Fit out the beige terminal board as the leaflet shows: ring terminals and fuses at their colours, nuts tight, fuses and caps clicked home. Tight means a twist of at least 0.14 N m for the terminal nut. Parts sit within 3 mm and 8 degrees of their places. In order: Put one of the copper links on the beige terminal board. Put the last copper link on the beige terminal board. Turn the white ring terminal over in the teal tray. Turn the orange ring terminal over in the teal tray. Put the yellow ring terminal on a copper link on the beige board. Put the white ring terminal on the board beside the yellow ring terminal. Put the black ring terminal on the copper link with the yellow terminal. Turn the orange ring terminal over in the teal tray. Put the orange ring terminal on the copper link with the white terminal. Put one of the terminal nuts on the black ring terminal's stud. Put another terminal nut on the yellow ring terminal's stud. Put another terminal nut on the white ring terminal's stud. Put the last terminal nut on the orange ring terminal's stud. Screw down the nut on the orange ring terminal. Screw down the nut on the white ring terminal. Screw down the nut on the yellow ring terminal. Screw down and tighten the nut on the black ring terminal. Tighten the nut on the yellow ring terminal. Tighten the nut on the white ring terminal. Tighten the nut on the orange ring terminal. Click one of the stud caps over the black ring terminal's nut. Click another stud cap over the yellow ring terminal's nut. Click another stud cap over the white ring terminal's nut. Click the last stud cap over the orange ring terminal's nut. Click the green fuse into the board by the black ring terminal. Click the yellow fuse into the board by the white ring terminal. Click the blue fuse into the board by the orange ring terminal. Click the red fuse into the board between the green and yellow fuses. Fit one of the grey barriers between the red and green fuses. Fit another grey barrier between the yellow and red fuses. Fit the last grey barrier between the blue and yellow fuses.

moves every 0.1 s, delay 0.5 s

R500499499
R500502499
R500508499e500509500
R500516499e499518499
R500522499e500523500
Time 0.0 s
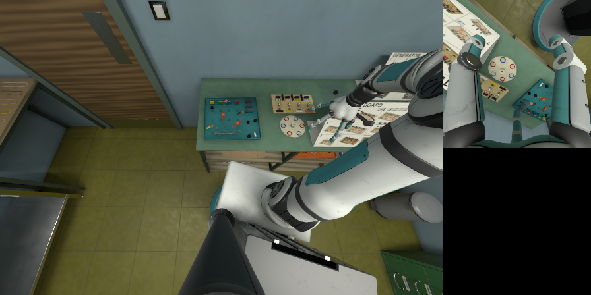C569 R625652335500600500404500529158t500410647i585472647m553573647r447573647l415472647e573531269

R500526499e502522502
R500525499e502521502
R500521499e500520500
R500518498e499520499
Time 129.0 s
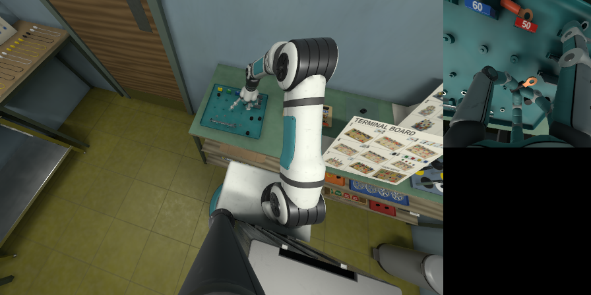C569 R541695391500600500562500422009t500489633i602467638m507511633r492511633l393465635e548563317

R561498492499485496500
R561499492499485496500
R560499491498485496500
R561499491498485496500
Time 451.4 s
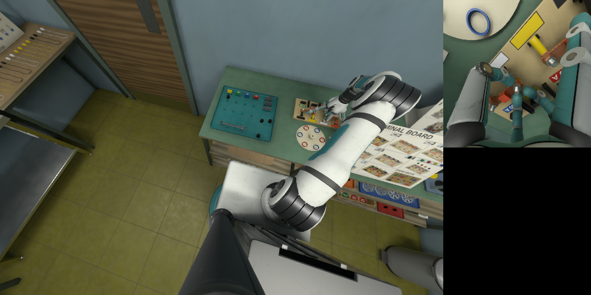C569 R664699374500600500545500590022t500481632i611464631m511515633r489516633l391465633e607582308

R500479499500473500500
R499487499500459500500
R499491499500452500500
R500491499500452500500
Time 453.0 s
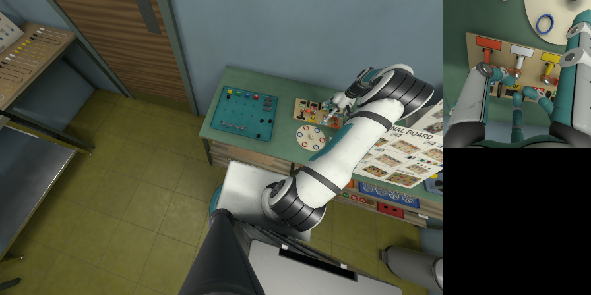C569 R664688374500600500448500585022t500481632i612464630m511515633r489516633l387463629e606576306

R499512499
R500510499
R500505499
R500501499
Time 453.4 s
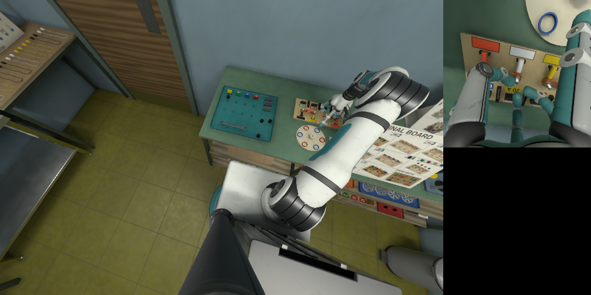C569 R663694374500600500448500585022t500481632i612464630m511515633r489516633l387463629e607579307

hold
hold
Rt500503500i501500499m498497500r502497500
Rt500505500m497496500r503496500
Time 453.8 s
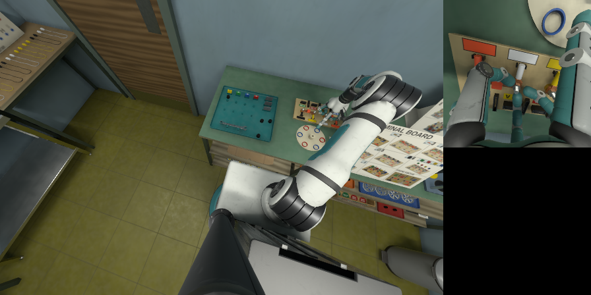C569 R664699374500600500448500585022t500481632i612464630m511515633r489516633l387463629e607582308

Rm497496500r503495500
Rt500505500m496496499r503495499
Rt500505500m497496499r500499499
Rt500505500m498498500
Rt500504497m498497497r504495496l501500501
Rt500510490i499500500m493491491r509489491l505501504
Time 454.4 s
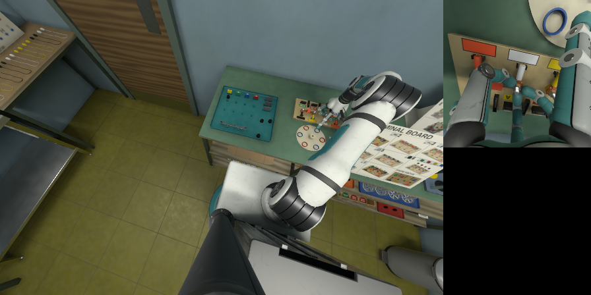C569 R664699374500600500448500585016t500484633i611464631m510513633r491513633l387463629e608582308

Rt500515485i496501503m490486486r511486487l506502505
Rt500513488i494502505m491488488r509487489l506502505
Rt500514488i495502504m490488488r510487489l506502505
Ri497501502l506502505
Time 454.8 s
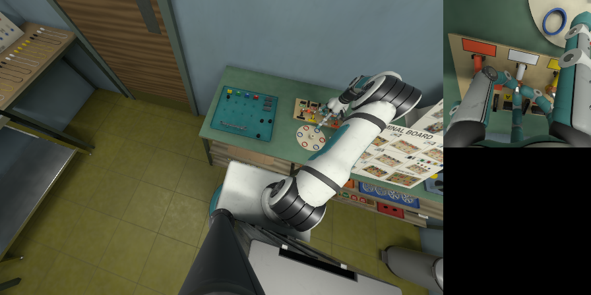C569 R664699374500600500448500585011t500488633i610464632m508511634r491512633l387463629e608582308

Rt500514487l506502504
Rm490488487l506502504
R499500499500504500500t500515486i502499499m489487486r510487488l506502504
R499500499500511500500t500517484m488485484r512485486l507502504
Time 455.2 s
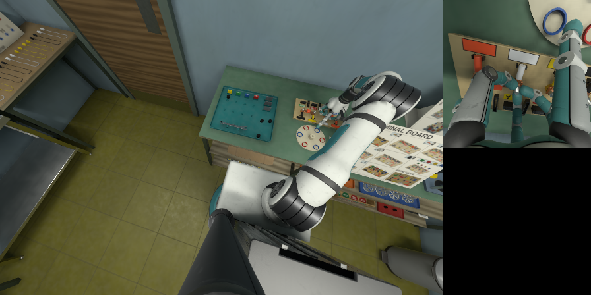C569 R664699374500600500448500585009t500489632i603467638m508510633r492511632l393465634e608582308

R499500499500516500500t500519481m487484482r513484484l507502504
R499500499500517500500t500520480m486483481r513483483l507502504
R499500499500518500500m485484480r512483483l506502503
R499500499500518500500r511482483
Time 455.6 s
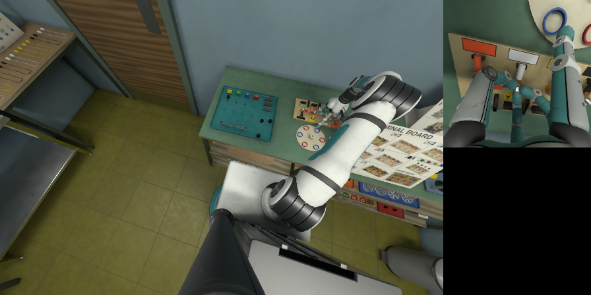C569 R664699374500600500448500586009t500489632i597469642m508510633r492511633l400468639e608582308

R499500499500518500500
R498500499500518500500
R498500499500518500500
R499500499500517500500
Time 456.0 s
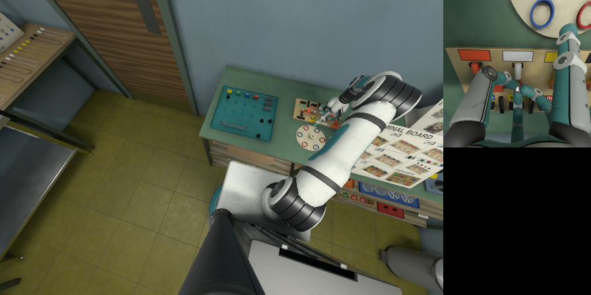C569 R664699374500600500468500595009t500489633i600467640m509509633r494511633l408470644e607582308

R499500499500514500500i499500500m482486479r508481483
hold
Ri498501501m481486479r506480483
Ri496502503
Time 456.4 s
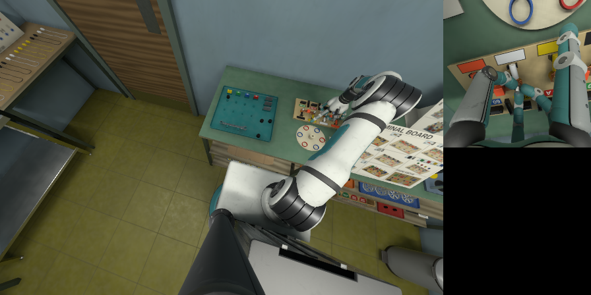C569 R664699374500600500494500600009t500489633i600467640m510508633r495512633l411471645e607582308

Rt501520479i495502503
Rt500511491i498501501m490492491r504489493
Rt500501500i503499498m500499500r501500500
Rt500499500m501500500r500501500
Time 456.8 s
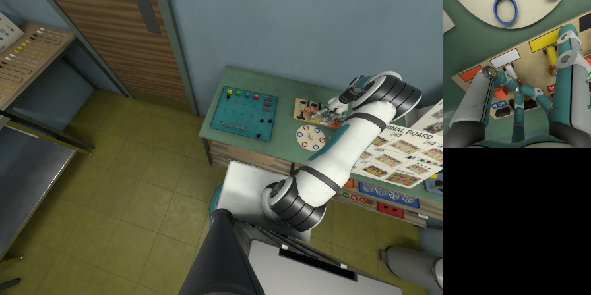C569 R664699374500600500509500600009t500489633i598468641m511508633r496513633l411471645e607581308

Rm501501500r499501500
Rt500498500i501499499m500502500
Rt500498500m501502500r499501500
Rt500494500i501499499m503505500r496504500l498500499
Rt500494500i508498495m502506500r494504500l489496494
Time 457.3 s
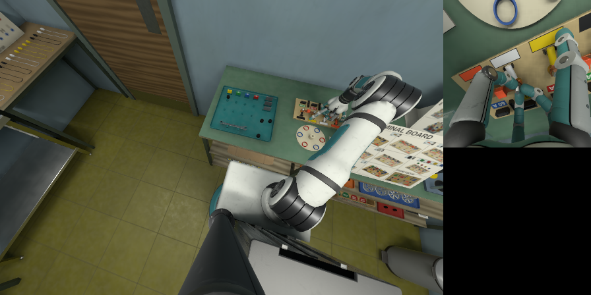C569 R664699374500600500509500600009t500488633i595469642m511508633r496513633l411471645e607581308

Ri511497492m500505500r493503500l484495491
Ri510497492m498503500r496500500l487496492
Ri504499496r498498500l488496491
Ri504499497l491497492
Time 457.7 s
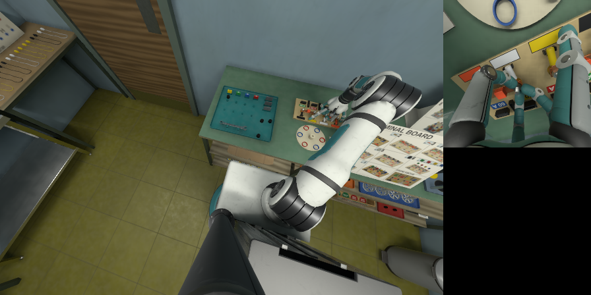C569 R664699374500600500510500600013t500487633i598468641m512509633r496514633l411471645e607582308

Rl493498494
Rl496499496
Ri504499497
R499493499500499500500i504499496
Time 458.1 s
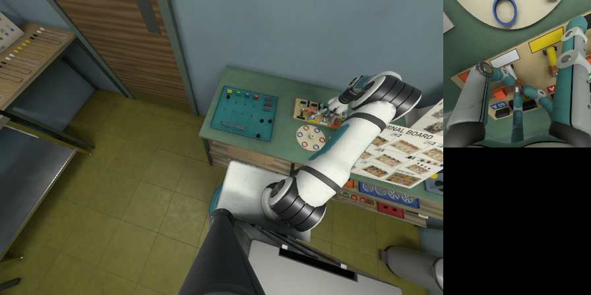C569 R664699373500600500510500600023t500481633i607465634m512515633r489517633l397467638e607582308

R499482499500497500500i504499496
R499476500500487500500
R500480499500472500500l500500501
R500485499500466500500
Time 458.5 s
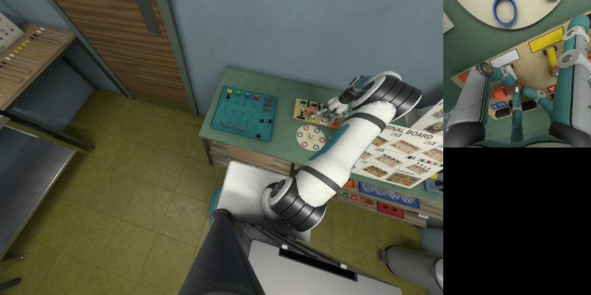C569 R664699374500600500510500600023t500481633i608465633m512515633r488515633l389464630e607582308

R500490499500472500500l500499500
R499493500500483500500
R499496500500492500500
Rl498500498
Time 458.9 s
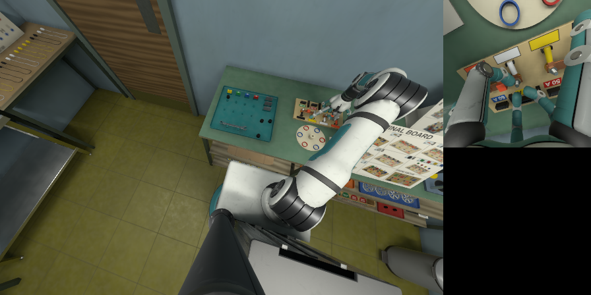C569 R663693374500600500501500600023t500481633i612464629m512515633r488515633l388464629e606578307

R500499499
Rl496499496
hold
R499501499
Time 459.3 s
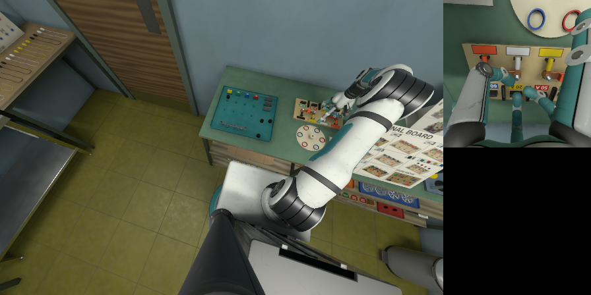C569 R664689374500600500462500593023t500481633i613464629m511515633r488515633l389463630e606576306

R500509499
R500517499l497499497
R500518499
R499515499500501500500
R499512499
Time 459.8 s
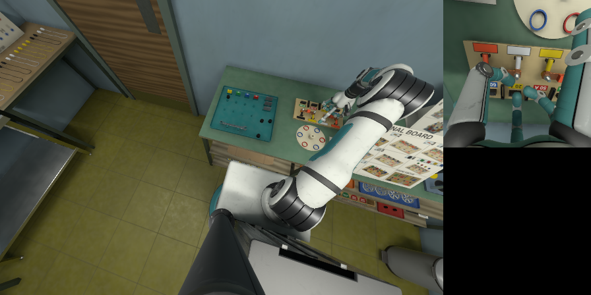C569 R664688374500600500460500592023t500481633i613464629m511515633r488515633l389464631e606576306

R499510499
R500505500
R500501500
hold
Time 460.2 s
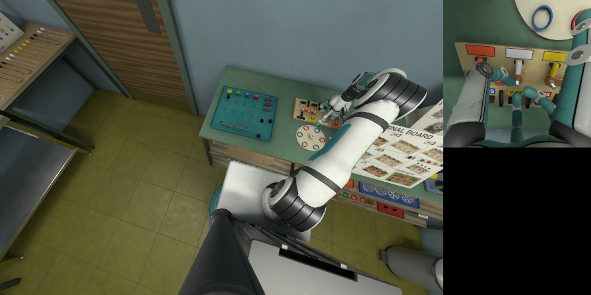C569 R664695374500600500460500592023t500481633i613464629m511515633r488515633l389464630e607579307

hold
Rt500502500m498498500r501498500l499500499
Rt500505500m497496500r503496500
Rt500505500m497496500r503496500
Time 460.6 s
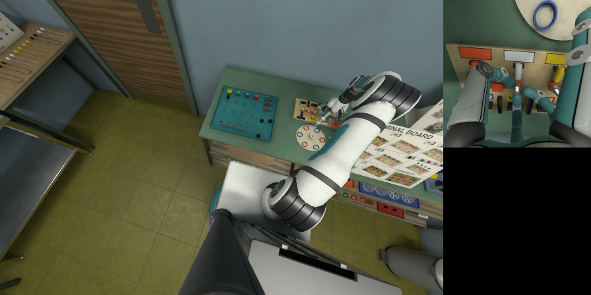C569 R664699374500600500461500592023t500481633i613464629m511515633r488515633l388464630e607582308

Rt500505500m497495500r504496500
Rt500505500m497495499r504496499
Rt500505500m499499499r501499499
Rt500504497i499500501m496496496r503496496
Rt500512489i495501504m492489489r508489489l501500501
Rt500518482i494501505m488483482r512483482l504501503
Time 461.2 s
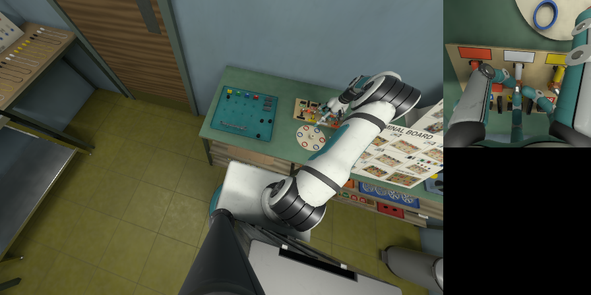C569 R664699374500600500461500592015t500485633i613464629m509512633r490512633l389464631e608582308

Rt500519480i494502505m487482480r514482480l506502505
Ri494502505l507502505
Ri494502505l506502505
Rt500519481i494502504l506502504
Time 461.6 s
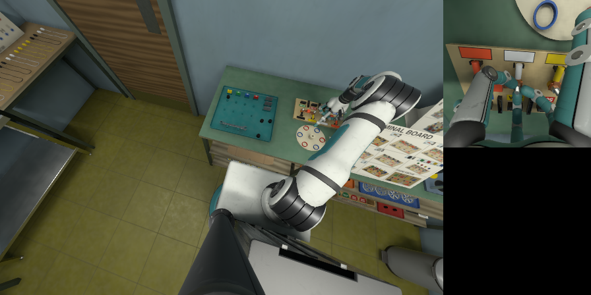C569 R664699374500600500461500592011t500488633i613464629m508511634r491512634l389464631e608582308

Ri494502504m486483481l506502504
R499499499500501500500i494502504l504501503
R500499499500507500500i493502504l505502503
R500499499500515500500i493502504l503501502
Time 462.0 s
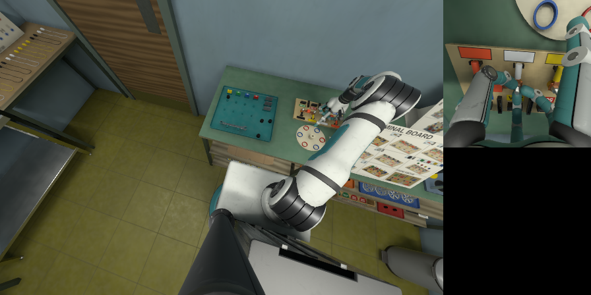C569 R664699374500600500461500592011t500488632i605466635m508511633r491511633l396466637e608582308

R499499499500519500500i493502504l501500500
R499499499500519500500i494502503m485483480r511484484l501500500
R499499499500518500500
R499499499500519500500m483484479l503501502
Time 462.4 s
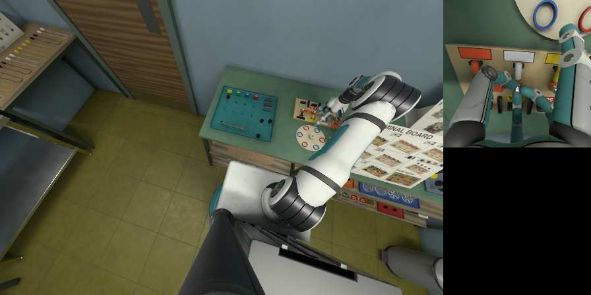C569 R664699374500600500462500593011t500488632i598468640m508511633r491511633l401468641e607582308

R499499499500519500500t500519480r509484485l504501502
R499500499500519500500
R499500499500519500500m481485478l501501500
R499500499500519500500l501501500
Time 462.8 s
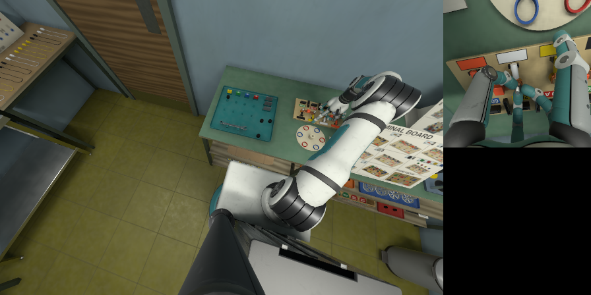C569 R664699374500600500488500599010t500488633i590470645m511510634r495511632l405469642e608582308

R499500499500519500500m480486478r507482484l502501501
R499500499500518500500
R499500499500511500500t501520480m482488483r507480484
hold
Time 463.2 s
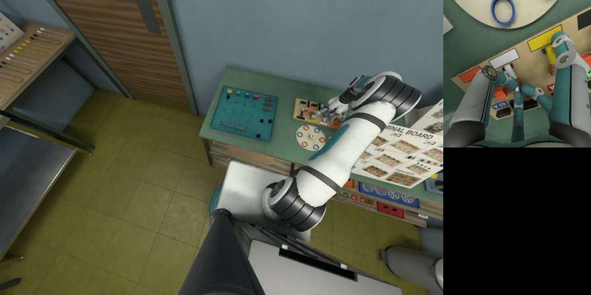C569 R664699374499600500516500599010t500488632i590469644m512509634r495512632l409470645e608582308

hold
Rt501520480m481489482r506479483
Rt501516485m487489487r507485488l502500500
Rt500506495m494497496r502494496l501500500
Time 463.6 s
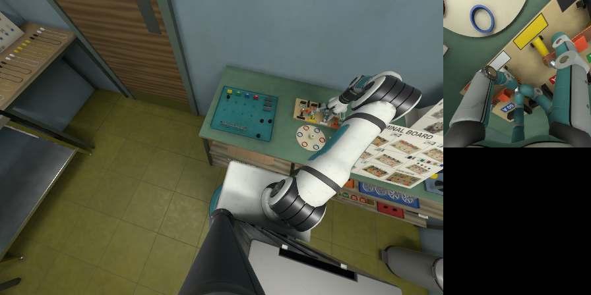C569 R664699374500600500541500591009t500489632i589471645m510506632r496513632l409471645e608582308

Rt500499500m500501500r500500501l500499500
Rr499501500l501500501
Rt500499500m501501500l501500501
Rt500498500m501501500
Rt500496500m502503500r498503500l501500500
Rt500493500i508498496m503507500r494505500l495498497
R500499499t500495500i515495491m502509501r493503500l489495493
Ri516495490m500506501r495500500l486494491
Ri515495490l487495491
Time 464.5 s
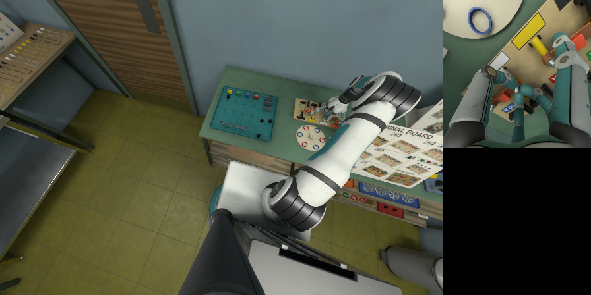C569 R664699374499600500542500591010t500488632i589471645m510507632r496514633l408472644e608582308

Rm499500500l489496491
Ri507498494m499500500r500499500
Rl495498496
hold
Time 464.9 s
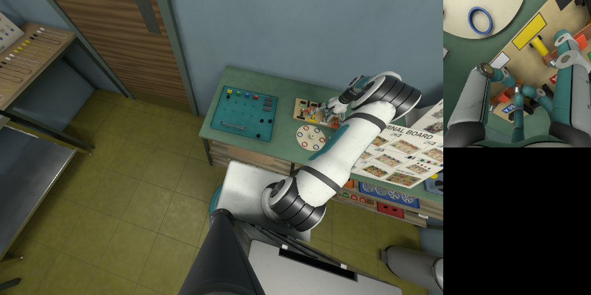C569 R664699374499600500542500591021t500481632i596469642m513513632r491517632l404470642e608582308

R500497499
R502487498500499500500
R507478497500495500500
R523477492500484499500l498500498
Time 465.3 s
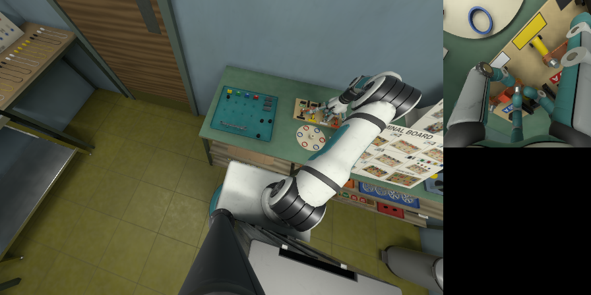C569 R664699374499600500542500591023t500481632i610464632m512515632r489516632l390464631e608582308

R538483487500474500500
R537489487500475500500
R527492491500482500500l497499497
R513495495500490500500
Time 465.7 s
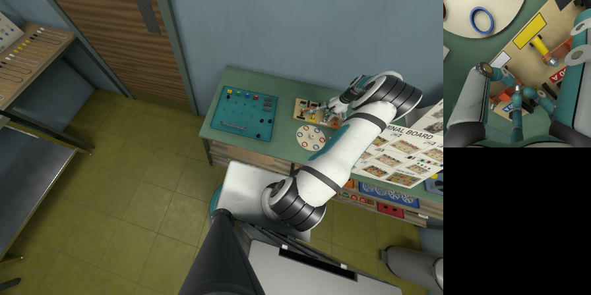C569 R664697373499600500541500591022t500481632i612464629m511515632r489516632l389464631e607581307

hold
hold
hold
R499508500
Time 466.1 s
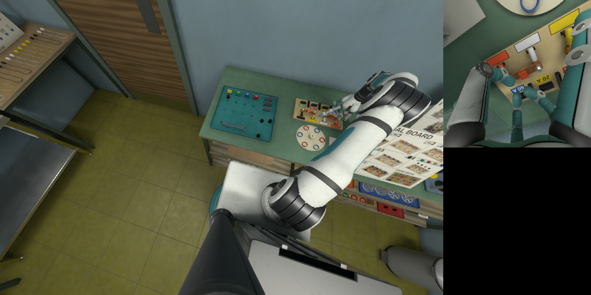C569 R677690370500600500512500599022t500481632i612464629m511515632r489516632l389464631e612583304

R499516501500500499500
R499518500
R499514500
R499512499
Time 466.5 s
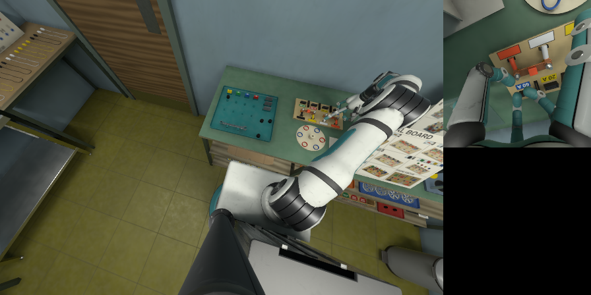C569 R680689368499600500503500600022t500481632i612464629m511515632r489516632l388464630e614584303

R499510500
R499505500
R499501499
hold
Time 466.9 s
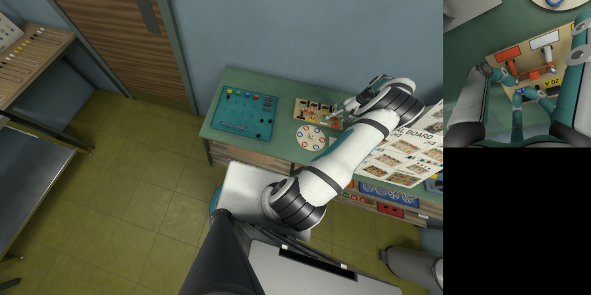C569 R680694369500600500503500600022t500481632i612464629m511515632r489516632l388464630e614587304

hold
Rt500501500m499499500r501499500l499499499
Rt500505500m497496500r503496500
hold
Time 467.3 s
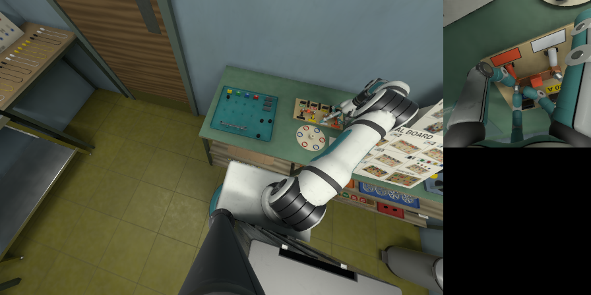C569 R680699369500600500503500600022t500481632i612464629m511515632r489516632l388464630e615590305

Rt500504500m497496500r503496500l499500499
Rt500505500m497496500r503496500
Rm497496500r503496500
Rt500501500m499500500r500499500
Rt500507493i498501502m495494493r504494493l501500500
Rt500515486i495501504m491488487r509488487l503501502
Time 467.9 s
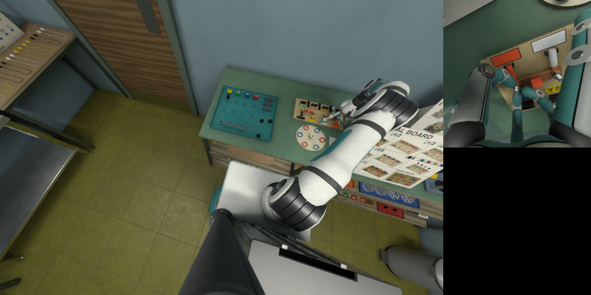C569 R680699369500600500503500600015t500485632i612464629m509513633r491513633l388463630e615590305

Rt500520480i494502505m488484482r512484482l505502504
Rt500520481i494502505l505502504
Ri494502505m488483483l503501503
Ri494502505l502500501
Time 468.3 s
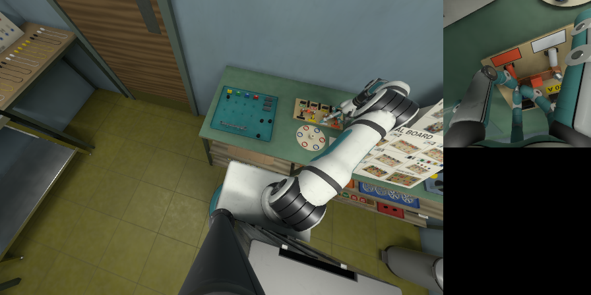C569 R680699369500600500503500600010t500487633i612464629m508510634r493511634l389464631e615590305

Ri494502504
R499499500500501500500i494502504l502500501
R499499500500508500500t500519482i493502504m489484484r512484484l505502503
R499499500500514500500t500516485i493502504m491487487r510487487l506502504
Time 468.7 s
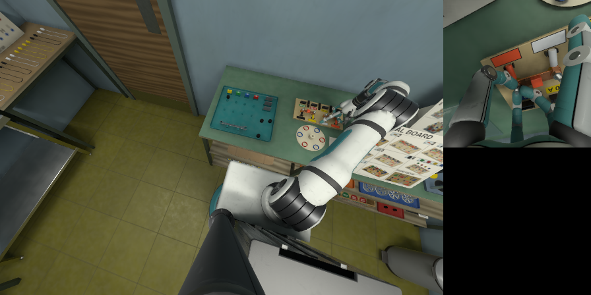C569 R680699369500600500503500600009t500488632i607465634m507510632r493510632l398467638e615590305

R499499500500517500500t500517484i493502504m490487486
R499499500500518500500t500519482i493502504m488485484r510485484l503501502
R499499500500519499500t500521480m487484482r511484483l501500500
R499499500500519499500
